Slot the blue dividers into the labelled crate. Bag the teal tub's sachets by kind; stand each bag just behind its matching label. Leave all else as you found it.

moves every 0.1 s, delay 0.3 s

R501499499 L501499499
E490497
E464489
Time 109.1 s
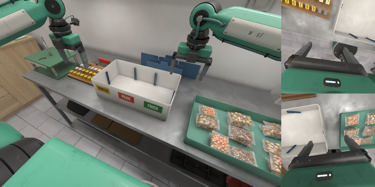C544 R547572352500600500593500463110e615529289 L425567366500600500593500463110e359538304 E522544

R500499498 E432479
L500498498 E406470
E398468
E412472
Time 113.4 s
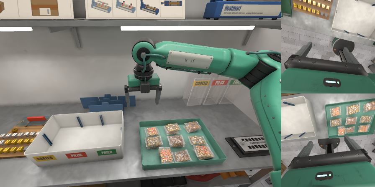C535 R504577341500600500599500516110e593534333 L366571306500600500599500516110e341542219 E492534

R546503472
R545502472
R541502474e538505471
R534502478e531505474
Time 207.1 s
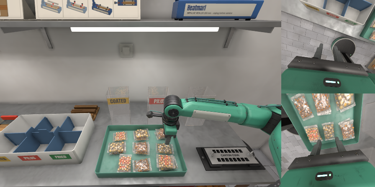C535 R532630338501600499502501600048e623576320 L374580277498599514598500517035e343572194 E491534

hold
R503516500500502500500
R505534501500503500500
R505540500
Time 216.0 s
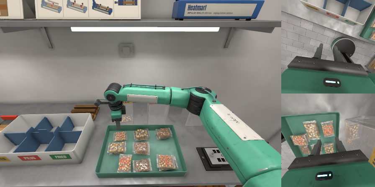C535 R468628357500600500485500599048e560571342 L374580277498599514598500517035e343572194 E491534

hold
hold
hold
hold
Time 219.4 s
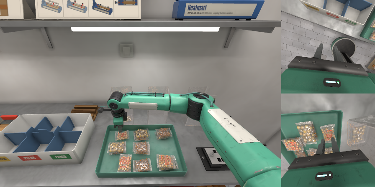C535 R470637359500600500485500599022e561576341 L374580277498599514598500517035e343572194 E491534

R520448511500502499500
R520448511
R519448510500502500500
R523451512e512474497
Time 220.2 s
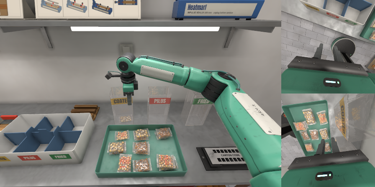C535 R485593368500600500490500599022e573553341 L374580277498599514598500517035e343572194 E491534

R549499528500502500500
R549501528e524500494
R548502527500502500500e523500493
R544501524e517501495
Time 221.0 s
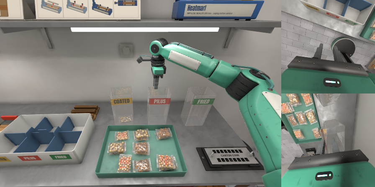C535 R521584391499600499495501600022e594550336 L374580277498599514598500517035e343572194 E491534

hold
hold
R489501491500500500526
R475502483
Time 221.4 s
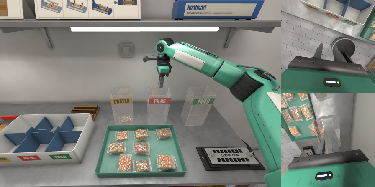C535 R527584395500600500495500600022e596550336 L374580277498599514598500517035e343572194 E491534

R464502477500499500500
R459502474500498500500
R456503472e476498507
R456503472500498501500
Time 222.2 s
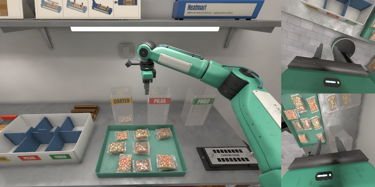C535 R503586380500600500493500600048e585550339 L374580277498599514598500517035e343572194 E491534

R472537481500498501500e481518504
R477542484e484519502 Le500500503
R480544486500498500500e484520503
R480545486
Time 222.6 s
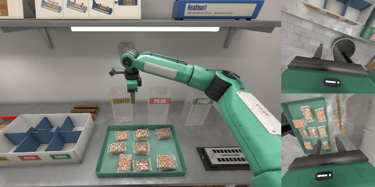C535 R487594369500600500490500599048e574554341 L374580277498599514598500517035e343572194 E491534

R480544486500498501500
R480544486500498501500
R483539488
R486531490
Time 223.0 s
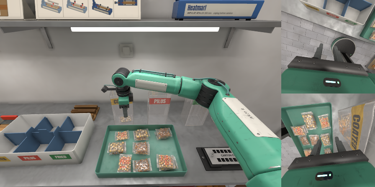C535 R477613363501600500487500599048e567563342 L374580277498599514598500517035e343572194 E491534

R492519493500499501500
R497509496
hold
R500500499
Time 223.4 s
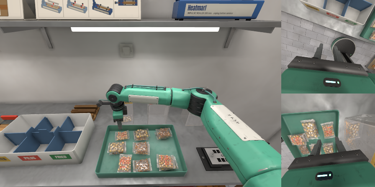C535 R469630358500600500486500599048e561573342 L374580277498599514598500517035e343572194 E491534

hold
hold
R505516502
R508533505e502514498
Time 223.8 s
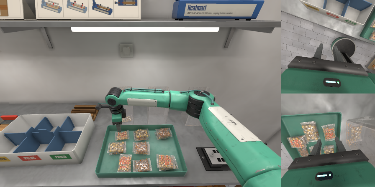C535 R468633358500600500485500599048e560575341 L374580277498599514598500517035e343572194 E491534

R507539504
R503535502
R501532499
R501528499
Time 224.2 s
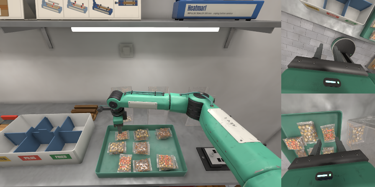C535 R469640359500600500485500599048e561578341 L374580277498599514598500517035e343572194 E491534

R501516499501500500500
hold
hold
R501500499
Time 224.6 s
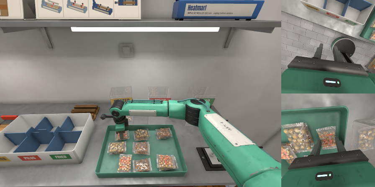C535 R470654359500600500485500599048e560585339 L374580277498599514598500517035e343572194 E491534

R501500499500500500490
R501500499500500500490
R501499499500500500490
R501499499500500500490
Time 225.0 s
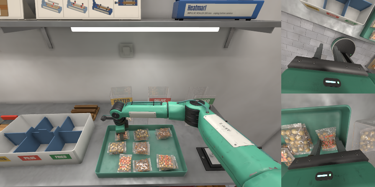C535 R470656359500600500485500599048e560586339 L374580277498599514598500517035e343572194 E491534

R501499499500500500490
R501500499500500500490
hold
hold
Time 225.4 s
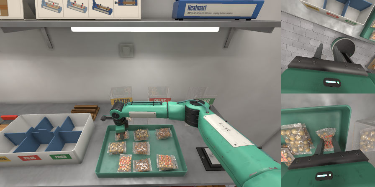C535 R470656359500600500485500599029e560586339 L374580277498599514598500517035e343572194 E491534

hold
hold
R501492499
R501479500
R502468500e502482504
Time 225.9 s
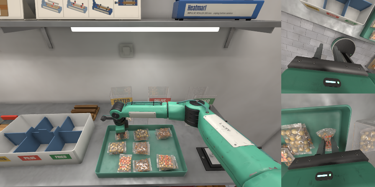C535 R470656359500600500485500599019e559586339 L374580277498599514598500517035e343572194 E491534

R503462500e504479504
R505457502e504478504
R508452504500501500500e505475504
R510449506500502500500
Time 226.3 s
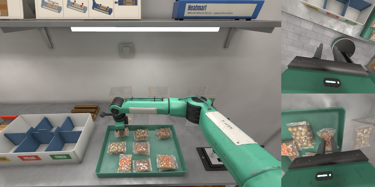C535 R470646359500600500485500599019e560582340 L374580277498599514598500517035e343572194 E491534

R511447506500502500500
R512448506
R512448505500501500500
R512448505500502500500e505473500
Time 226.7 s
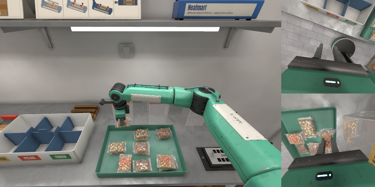C535 R473626361500600501487499599019e564571342 L374580277498599514598500517035e343572194 E491534

R512448506e505471499
R515450508500502500500
R520453510
R528462515500502500500
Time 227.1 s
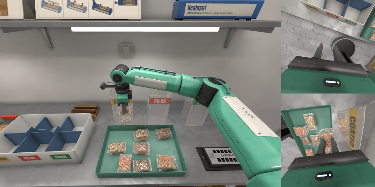C535 R477604364500600501489499599019e567560342 L374580277498599514598500517035e343573194 E491534

R537476521
R544489525499502500500
R546497526e527499495
R546501526500501499500e527500494
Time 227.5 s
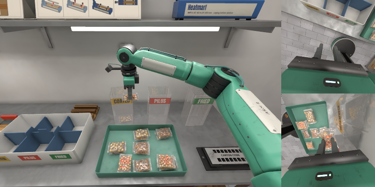C535 R487586370500600501491499600019e573550341 L374580277498599514598500517035e343572195 E491534

R546501526501501499500e525502494
R546501525500502500500e523504494
R546501525500502500500e522503493
R542501523e516501495
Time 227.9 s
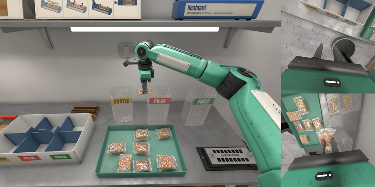C535 R506585382500600500493500600019e584550339 L374580277498599514598500517035e343573194 E491534

R534501518e512501496
R521500511501501500500e506499498
R510500504e503501499
hold
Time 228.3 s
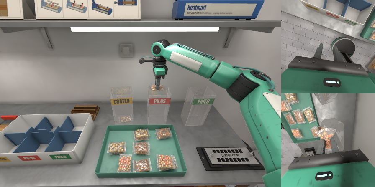C535 R523586393500600500495500600019e594551336 L374580277498599514598500517035e343573194 E491534

hold
hold
R501507501
R501517503
R502528502
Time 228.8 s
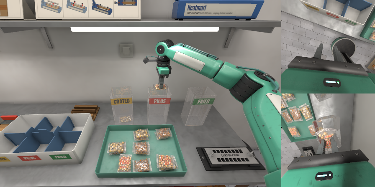C535 R527586395500600500496500600019e597551336 L374580277498599514598500517035e343573194 E491534

R502535501
R501538499500500500500
R501535499e501515500
R501527499e501510500
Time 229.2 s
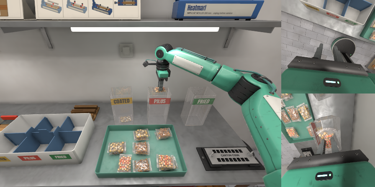C535 R527593396500600500496500600019e597555336 L374580277498599514598500517035e343573194 E491534

R502518498500500500529
R501509498
hold
hold
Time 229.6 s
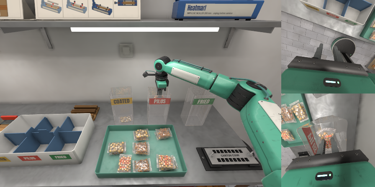C535 R527608396500600500496500600019e598561336 L374580276498599514598500517035e343573194 E491534

hold
hold
R501496500
R501481500
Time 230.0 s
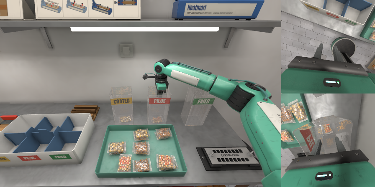C535 R527610396500600500496500600048e598562336 L374580276498599514598500517035e343573194 E491534

R501464499
R501454498
R502456495
R504465482500499500500e507483496
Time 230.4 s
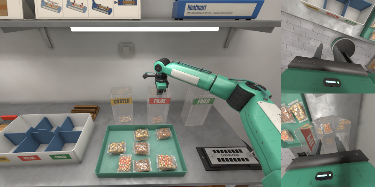C535 R527607396500600500496500600048e598561336 L374580276498599514598500517035e343573194 E491534

R507476467500497500500e519488491
R510488456500496500500e526497488
R510499451499495500500e527504487
R510511452499495500500e527507486
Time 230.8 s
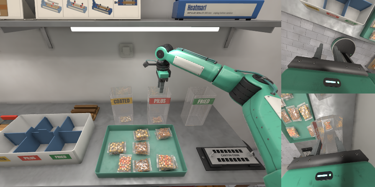C535 R527590393500600500495500600048e599553335 L374580276498599514598500517035e343573194 E491534

R508522457499495500500
R506534468499495501500
R505544478499495501500
R504549485499495500500
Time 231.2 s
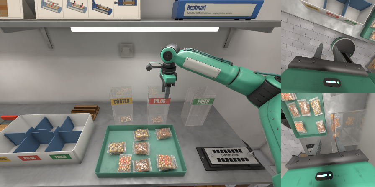C535 R531589374500600501488499599048e611553329 L374580277498599514598500517035e343573194 E491534

R502550489500495500500
R502549490500495500500e505519496
R502548490500495500500
R502542491500496500500
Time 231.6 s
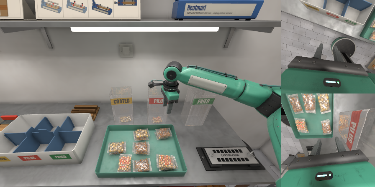C535 R533606364500600500481500598048e617562326 L374580277498599514598500517035e343572194 E491534

R502534492500497501500
R502521495
R501510498
hold
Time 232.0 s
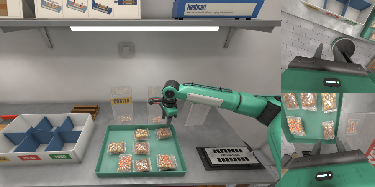C535 R534626360501600500474500597048e619570324 L374580277498599514598500517035e343572195 E491534

R501500499
hold
R501499499
R501501500500501500500
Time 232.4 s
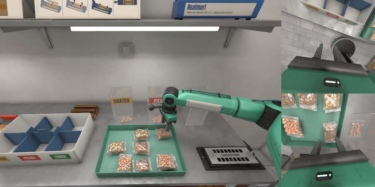C535 R534632359500600500473500596048e620573323 L374580277498599514598500517035e343572195 E491534

R501511502500506500500
R501521504500511500500
R501527504500510500500
R501528502500507500500
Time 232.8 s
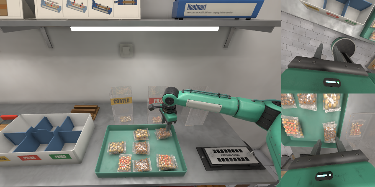C535 R534633360500600500475500597048e620573323 L374580277498599514598500517035e343572195 E491534

R501526500e497509500
R500521499501501500500e496506501
R501512499
hold
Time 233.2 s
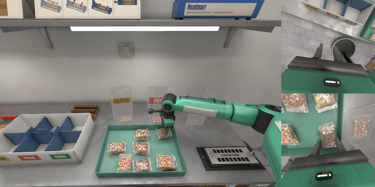C535 R534645361500600499488501599048e619578323 L374580277498599514598500517035e343572194 E491534

R501500500
R500499500500500500490
R501499499500500500490
R501500499500500500490
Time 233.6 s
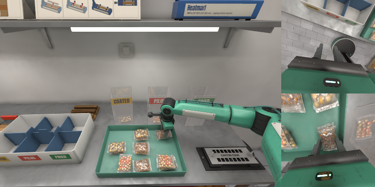C535 R534650361500600500488500599048e618580323 L374580277498599514598500517035e343573194 E491534

R501500499500500500490
R501500499500500500490
hold
hold
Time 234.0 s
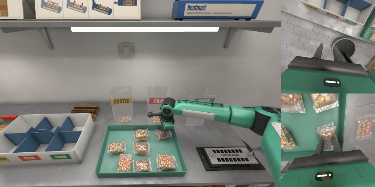C535 R534650361500600500488500599029e618580323 L374580277498599514598500517035e343573194 E491534

hold
R500497499
R500485500
R501472500
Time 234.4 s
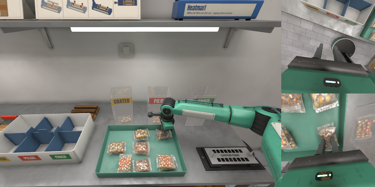C535 R534650361500600500488500599021e618580323 L374580277498599514598500517035e343573194 E491534

R503463500
R504458501
R507453503500501500500
R511448506e507476498
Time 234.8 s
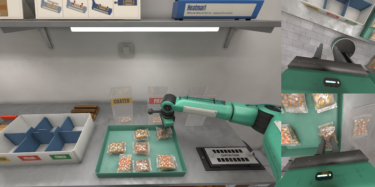C535 R534642361500600500488500599021e618578323 L374580277498599514598500517035e343573194 E491534

R513446507500501500500e506476498
R513446507500501500500e505477498
R513447506e503478499
R514446507500501500500e501478499
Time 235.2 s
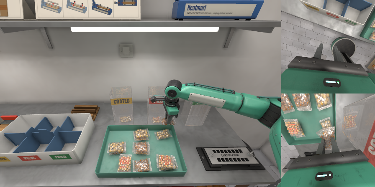C535 R538621363500600500489500599021e621570323 L374580277498599514598500517035e343573194 E491534

R516448508500502500500e502480498
R520452510e501482498
R530463515499501500500e506486494
R540476521500501500500
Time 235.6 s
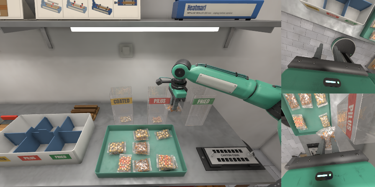C535 R543598367500600500490500600021e623560321 L374580277498599514598500517035e343572194 E491534

R546488525500502500500
R548498526
R549502526500501499500
R548502526500501499500
